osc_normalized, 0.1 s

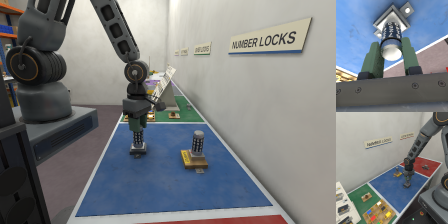R 121 -303 101, 0 1 -100, -97 24 0, 31. Base. Camera -374 -503 338, 93 18 -32, 20 -98 5

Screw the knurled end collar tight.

[0.000, 0.000, 0.000, 0.001, 0.008, -0.355, 1.00, 0.000, 0.000, 0.000]
